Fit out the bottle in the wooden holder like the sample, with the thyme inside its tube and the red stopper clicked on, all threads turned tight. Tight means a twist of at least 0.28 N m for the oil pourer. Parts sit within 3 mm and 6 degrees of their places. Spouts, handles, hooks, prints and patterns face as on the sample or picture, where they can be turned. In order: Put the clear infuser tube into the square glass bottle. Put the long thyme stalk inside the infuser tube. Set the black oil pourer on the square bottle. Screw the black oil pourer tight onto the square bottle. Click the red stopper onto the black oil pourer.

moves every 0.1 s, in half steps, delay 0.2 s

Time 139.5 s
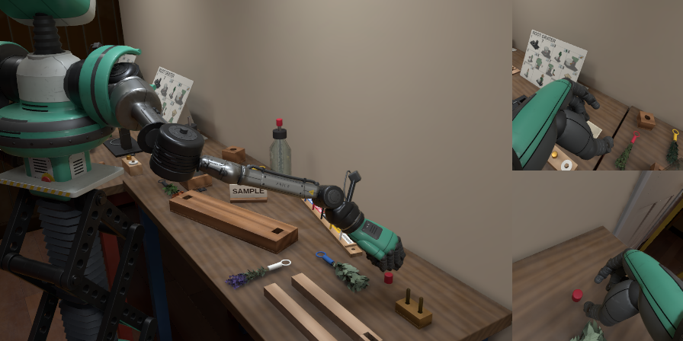C522 R565668508519594528585499447020t515522624i515571625m506544574r490540566l478539560e456593499 L389606701571571497484512402032t515486624i515421626m507457574r490460566l479461559e301635639

R504524510
R503520508
R505518505
R503512504
hold
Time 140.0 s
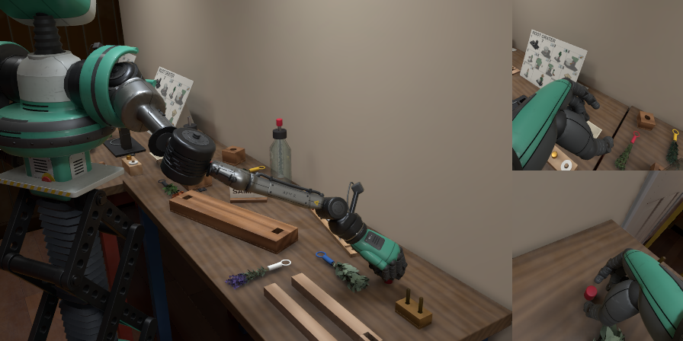C522 R567676512519594528585499447020t515522624i515571625m506544574r490540566l478539560e460597504 L389606701571571497484512402032t515486624i515421626m507457574r490460566l479461559e301635639

hold
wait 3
R500500498
hold
hold
R498500500
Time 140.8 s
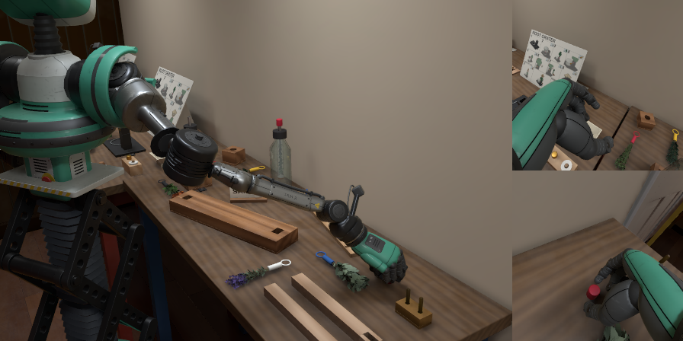C522 R568678512519594528585499447020t515522624i515571625m506544574r490540566l478539560e461597505 L389606701571571497484512402032t515486624i515421626m507457574r490460566l479461559e301635639

hold
Rt500503500i500498500
Rt500506500i500496500
Ri500496500
Rt500505500i500496500
Rt500504500i500496500
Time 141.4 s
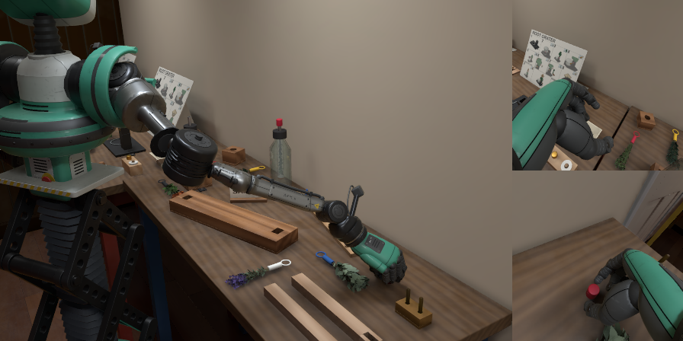C522 R567678512519594528585499447017t515525624i515570625m506544574r490540566l478539560e460597504 L389606701571571497484512402032t515486624i515421626m507457574r490460566l479461559e301635639

Rt500504500i500496500
Rt499504500i500495500
Rt499504500i500495500
Rt499500500i500499500
Rt501504499i501496499m500500499
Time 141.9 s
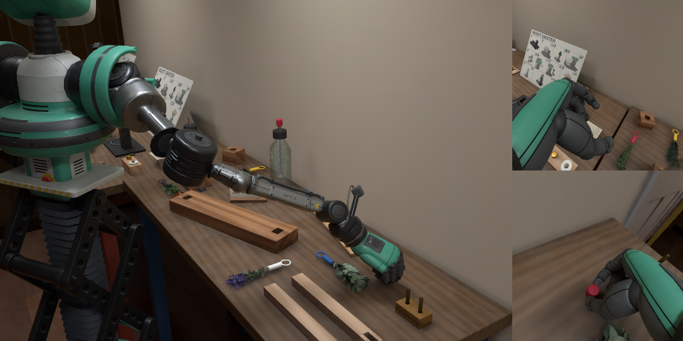C522 R567678512519594528585499447007t515531624i515564625m506544574r490540566l478539560e460597504 L389606701571571497484512402032t515486624i515421626m507457574r490460566l479461559e301635639

Rt501508497i501492497m500500497r500500497l501500497
Rt502512496i502489496
Ri501490497m500500497r500500497
Ri501490497m500500497r500500497l501500497
Rt501511497m500500497r500500497
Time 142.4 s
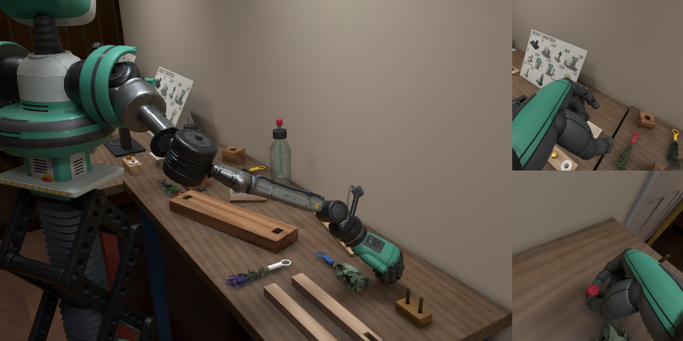C522 R567678512519594528585499447005t515533624i516562625m506544572r490540564l479539558e460597504 L389606701571571497484512402032t515486624i515421626m507457574r490460566l479461559e301635639

Ri502489497m500500497
Rm500500497r500500497l500500498
R500496500 L503498495
R500476500m500500497r500501497l500500498 L519490477500500502500
R498456502 L535480454501502506500
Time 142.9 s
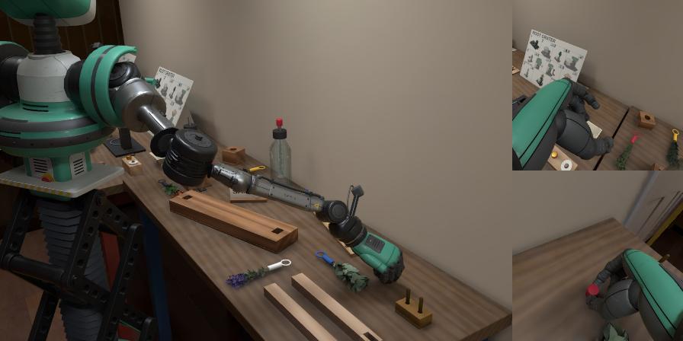C522 R567678512519594528585499447005t516533624i516562625m506544568r490540560l479539554e460597504 L389606701571571497484512402032t515486624i515421626m507457574r490460566l479461559e301635639

R483448521501492504500m500500497l500501499 L543474442501504508500
R464450542501484508500 L542474445499504508500
R451452563502478512500m500501498r499501499l500501499 L527484465499504504500
R443452574504474514500e472474474
R438452581504472514500 L500498500
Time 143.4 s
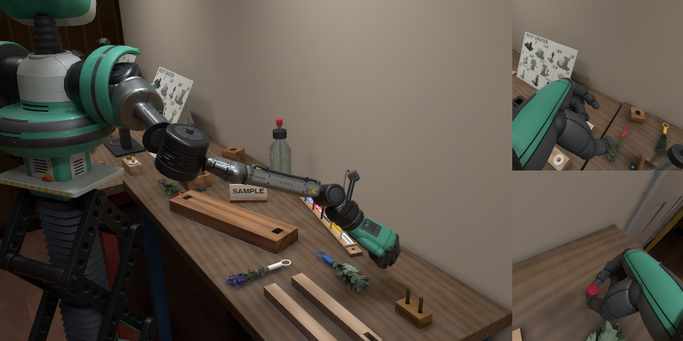C522 R564668516515594529588501452005t516533624i516562625m506544564r491541557l479540552e456592499 L397602690567574496482512402032t515486624i515421626m507457574r490460566l479461559e308634643

R436454581505472515500r500502499l500501499
R436454581505470515500
R438454581505470515500e488478490
R438456579505472515500e489484492 L500500500
R438456581505472515500e493490495
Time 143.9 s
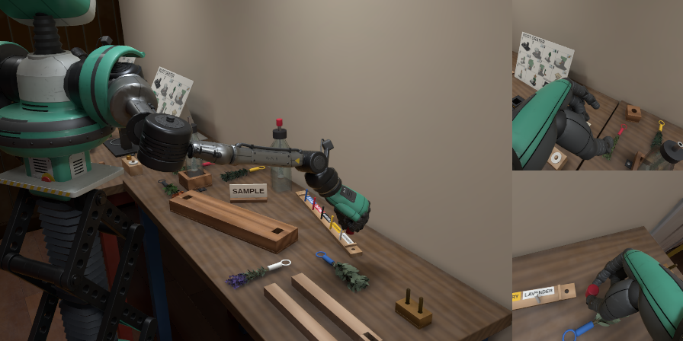C522 R547656536496594533596513474005t516533624i516562625m506545563r490543556l478541551e450584494 L398601688567574495480511403032t515486624i515421626m507457574r490460566l479461559e309634644

R438454581505470515500e500490498
R438454583505470515500e504490499
R436456583504472514500e509492503
R436458583504472512500e511496504
R436458583504474510500
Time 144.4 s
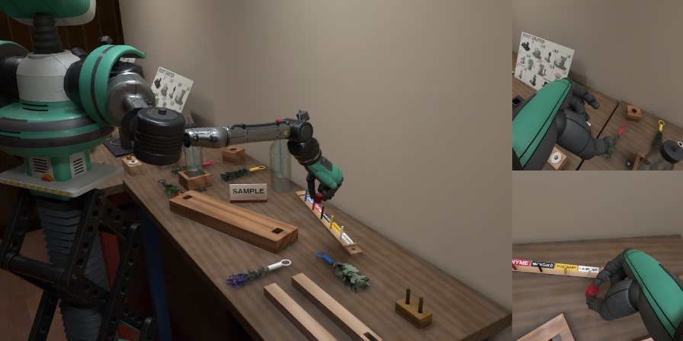C522 R530644557476592532597526499005t516533624i516562625m506545563r490543556l478541551e449581493 L398601688567574495480511403032t515486624i515421626m507457574r490460566l479461559e309634644

R434460583503474508500
R434462581505474505500
R434464583505476505500e522500511
R434466583504478501500e525504514
R432466584504476499500e529500516
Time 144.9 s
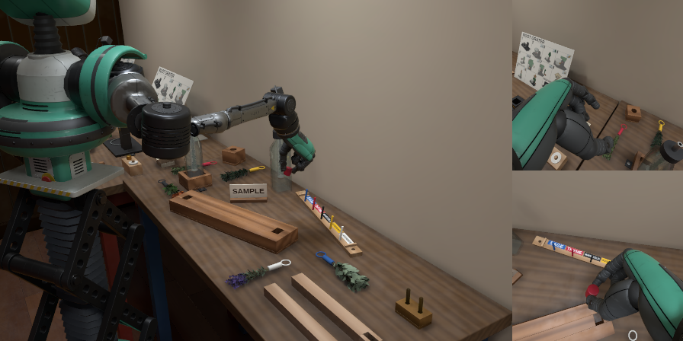C522 R512634578463589527592532522005t516533624i516562625m506545563r490543556l478541551e452579494 L398601688567574495480511403032t515486624i515421626m507457574r490460566l479461559e309634644

R432466582506478497500e529498518
R432470582507478495500e534500525
R430472584507480493500e539496526
R430472584507480491500e544498533
R428474584508480489500
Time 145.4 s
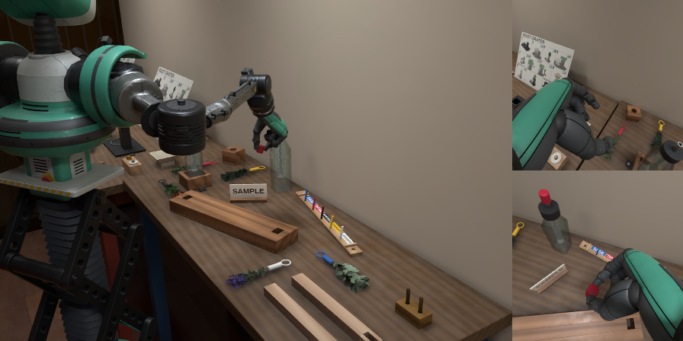C522 R495625599459588523586529542005t516533624i516562625m506545563r490543556l478541551e460579499 L398601688567574495480511403032t515486624i515421626m507457574r490460566l479461559e309634644

R428474584508480489500
R428476584508482489500
R428474584508482489500
R428474584508482489500
R428474584508482489500
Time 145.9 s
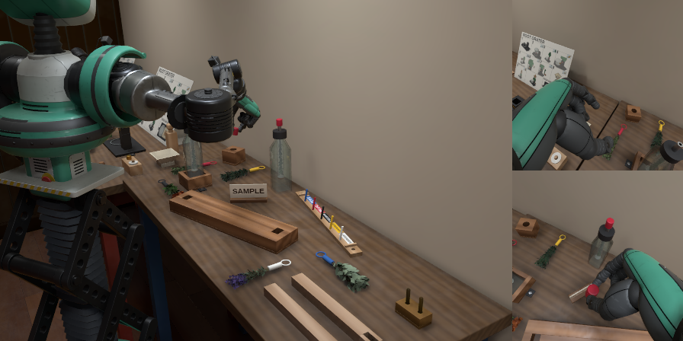C522 R476619621465591521580518558005t516533624i516562625m506545563r490543556l478541551e473576511 L398601688567574495480511403032t515486624i515421626m507457574r490460566l479461559e309634644

R428474584508482489500t502510497
R428474584508482487500
R430480582508482489500
R434486579507486491500e526476611
R440498570503492495500e517476605
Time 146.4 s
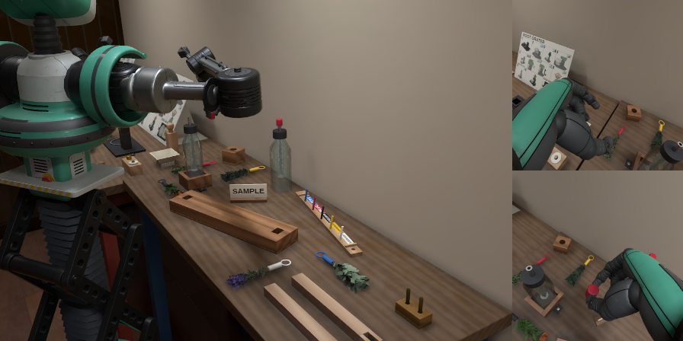C522 R458612643471593522570505571005t516533624i516562625m506545563r490543556l478541551e488570536 L398601688567574495480511403032t515486624i515421626m507457574r490460566l479461559e309634644

R449506559502496498500e507482592
R464512542e501492567
R478508526502500500500
R490502512
hold
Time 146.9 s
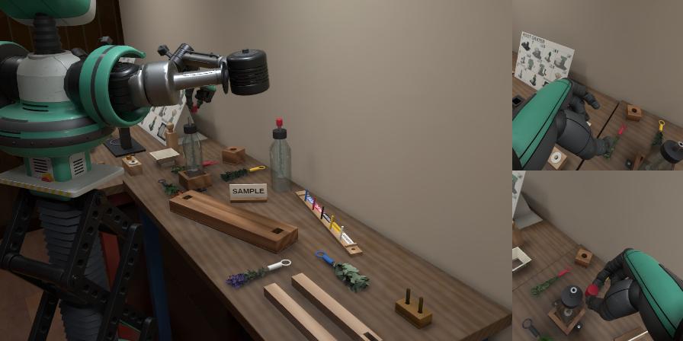C522 R443612660474594522565500576005t516533624i516562625m506545563r490543556l478541551e491566561 L398601688567574495480511403032t515486624i515421626m507457574r490460566l479461559e309634644

hold
hold
hold
hold
hold
L502500500
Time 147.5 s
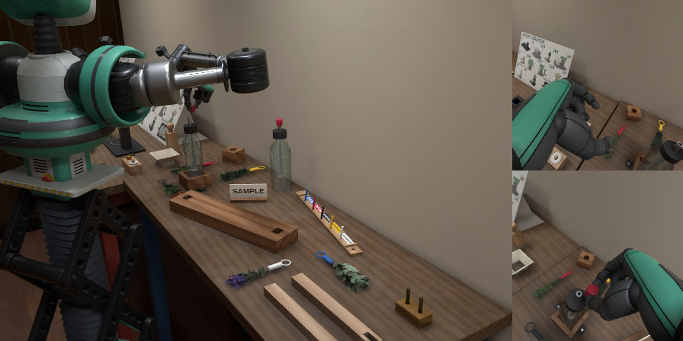C522 R442612662474594523565499576005t516533624i516562625m506545563r490543556l478541551e491566563 L398601688567574495480511403032t515486624i515421626m507457574r490460566l479461559e309634644

hold
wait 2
R493506507500500498500
R484512515
R482516517500500498500
R484516515500500498500
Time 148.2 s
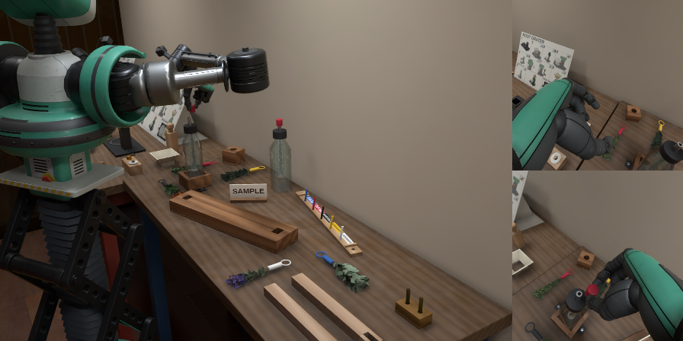C522 R442613662474594523565499576005t516533624i516562625m506545563r490543556l478541551e491566564 L399601688567574495480511403032t515486624i515421626m507457574r490460566l479461559e309634644

R489514508
R496512503
hold
hold
hold
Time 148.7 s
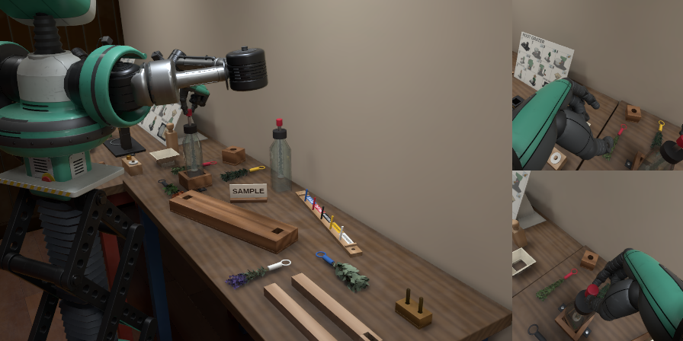C522 R439617665476594523565498576005t516533624i516562625m506545563r490543556l478541551e490566570 L398601688567574495480511403032t515486624i515421626m507457574r490460566l479461559e309634644

hold
R500502500
R500504498
R502506498
R500506500
R500504500
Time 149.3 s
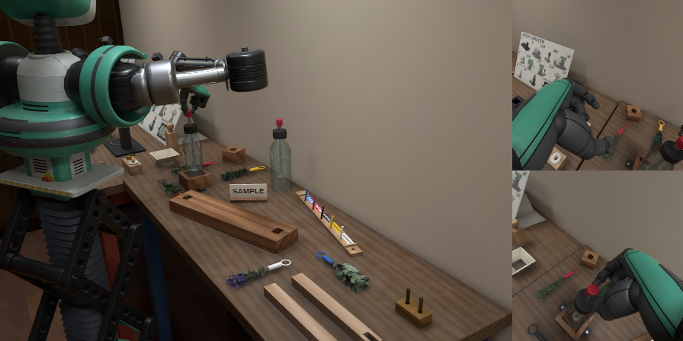C522 R439618665476594523565499576005t516533624i516562625m506545563r490543556l478541551e490567570 L398601688567574495480511403032t515486624i515421626m507457574r490460566l479461559e309634644

hold
hold
hold
R500504500t500505499i500494499
R500510500t501500500i500499500
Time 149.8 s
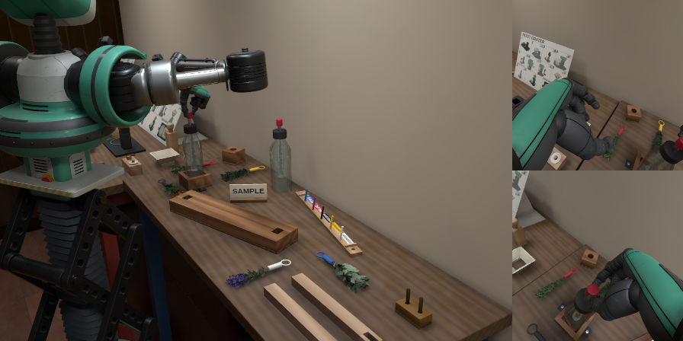C522 R439619665476594523565498576005t517533624i516562625m506545563r490543556l478541551e490567570 L398601688567574495480511403032t515486624i515421626m507457574r490460566l479461559e309634644

R500512500t500499500i500501500
R500508500t500499500i500502500
Rt500498500i500502500
R500496500t500498500i500503500
R500482500t499494500i500504500m500499504r500499504l500499503
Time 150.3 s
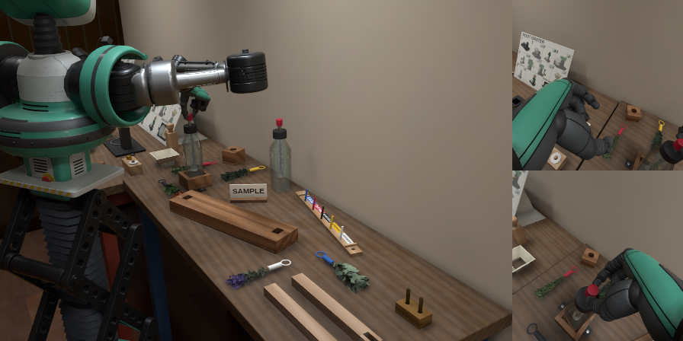C522 R439621665476594523565499576008t517531624i516564626m506545563r490543556l478541551e490568570 L398601688567574495480511403032t515486624i515421626m507457574r490460566l479461559e309634644

R497470496
R488476488t499496500m500500506r500498507l501498506
R478490479i499501500m500500506e498490500
R479504481m500500503r500500503l500500503
R486510486m500500502r500500502l500500502
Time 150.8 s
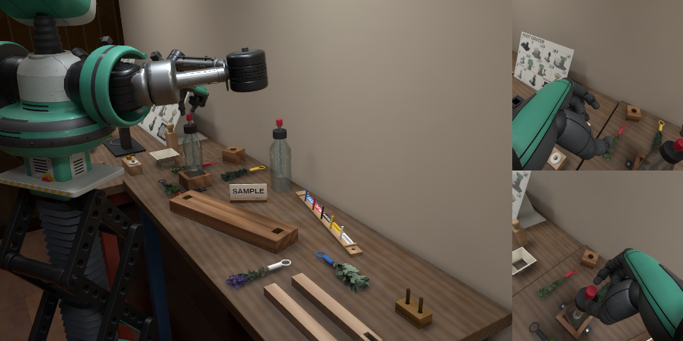C522 R437616663476594523565499576016t516525624i516568626m506544568r490541561l478540555e490567569 L399601688567574495480511403032t515486624i515421626m507457574r490460566l479461559e309634644

R492520491m500500502r500500502l500500502
R495526495
R497534496m500500502r500500502
R495544495m500500502r500499501
R495550495i500498500l500500501
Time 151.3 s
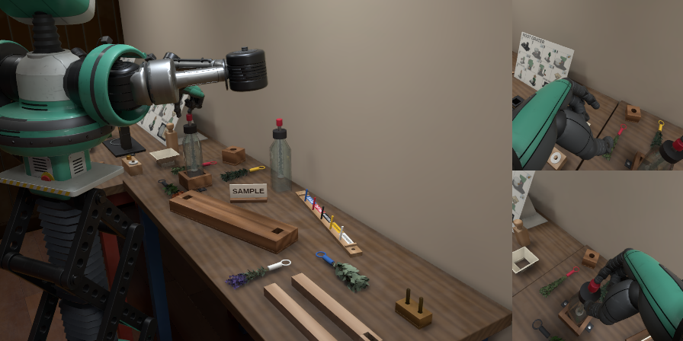C522 R435617661477594525565496576017t516525624i515570626m506544572r490541565l478539559e490567569 L398601688567574495480512403032t515486624i515421626m507457574r490460566l479461559e309633644

R493556493
R493556495i499497500m500500501
R503502506498500500500t500498500i499498501
Rt499498500
R504504510i499498500
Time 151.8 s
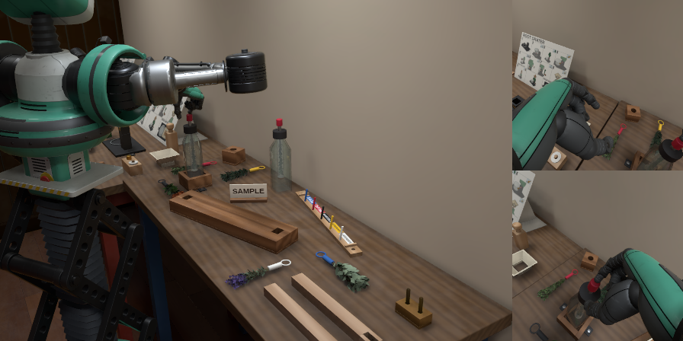C522 R435618661479593529565491576018t516525624i516571625m506544574r490540566l478539560e491568569 L398601687567574495480512403032t515486624i515421626m507457574r490460566l479461559e309633644

Ri499500500
Ri500502500
R498502498498500502500i500502500
Ri500502500
hold
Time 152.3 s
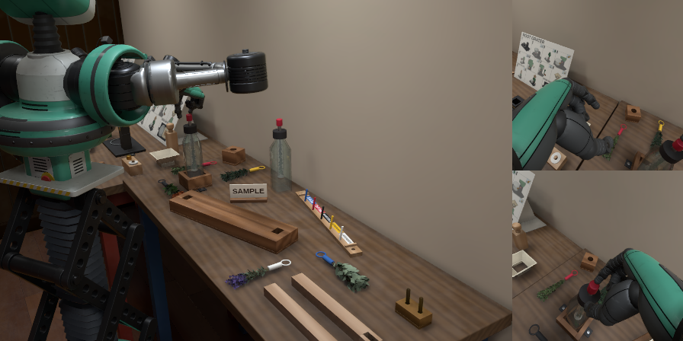C522 R436617662479594528565492576019t515523624i515570625m507544574r490540566l478539560e491568569 L398601688567574495480512403032t515486624i515421626m507457574r490460566l479461559e309634644

R502500500t500498500i500503500
R502482500t500492500i500510500
R504460499t500487500i500518500
R517444493i500512500 L500500500
R532444485t500493500i500505500
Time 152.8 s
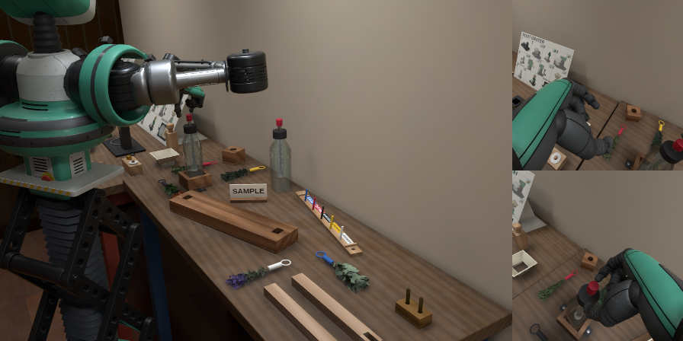C522 R436615662478594528565493576026t515519624i515576625m507544574r490540566l478539560e491568569 L398601688567574495480511403032t515486624i515421626m507457574r490460566l479461559e309634644

R544444481
R547446478
R547446480i500499500
R545450481
R530466487
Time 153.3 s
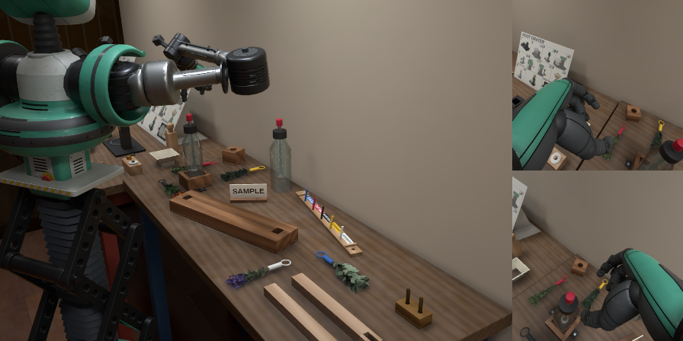C522 R445601658478594528565493576040t515510624i515585625m506544574r490540566l478539560e491565558 L399601688567574495480511403032t515486624i515421626m507457574r490460566l479461559e309634644

hold
hold
hold
hold
hold
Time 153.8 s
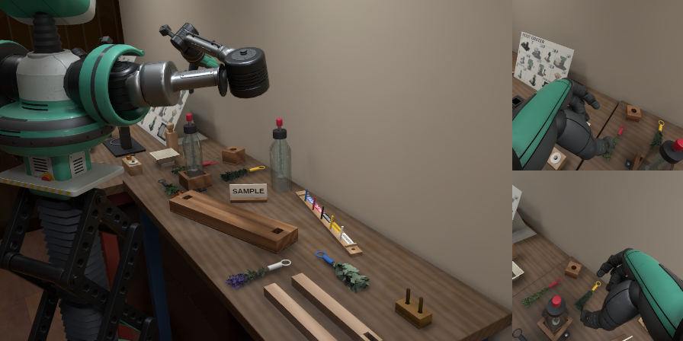C522 R450595655478594528565493576040t515509624i515584625m506544574r490540566l478539560e491564551 L398601688567574495480511403032t515486624i515421626m507457574r490460566l479461559e309634644

hold
hold
hold
hold
hold
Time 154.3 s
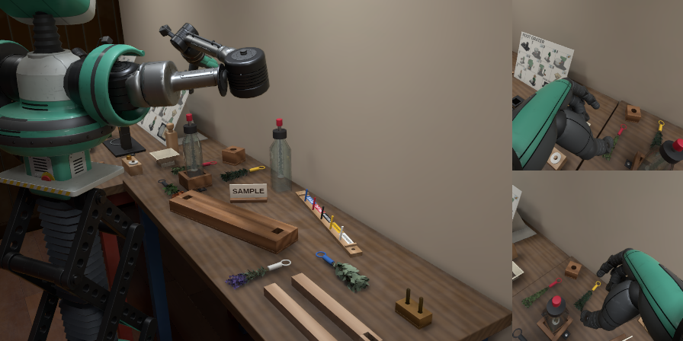C522 R450595655478594528565493576040t515509624i515584625m506544574r490540566l478539560e491564551 L399601688567574495480511403032t515486624i515421626m507457574r490460566l479461559e309634644

hold
hold
hold
hold
hold
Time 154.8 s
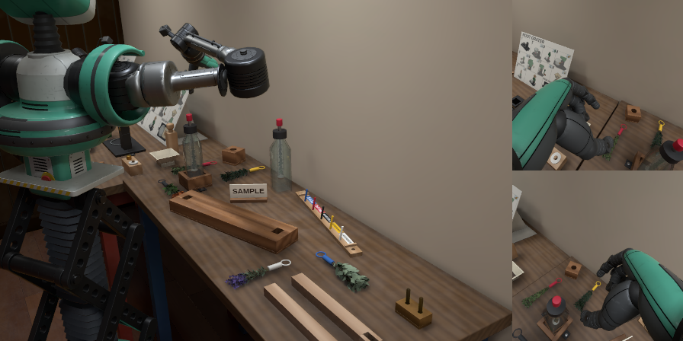C522 R450595656478594528565493576040t515509624i515584625m506544574r490540566l478539560e491564551 L399601688567574495480511403032t515486624i515421626m507457574r490460566l479461559e309634644

done
